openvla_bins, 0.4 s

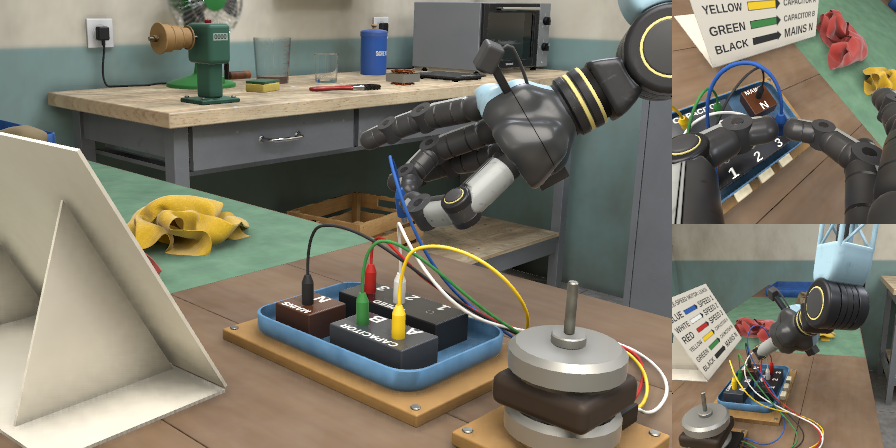R 67 -24 849, -85 48 21, -8 -51 86, 4, tips 0 -18 158, 30 95 176, 0 10 161, -30 95 177. Base. Camera 333, 1 -97 -25

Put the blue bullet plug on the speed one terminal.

144 155 108 84 164 164 0 128 128 128 128 128 128 128 128 128 128 128 128 128 128 128
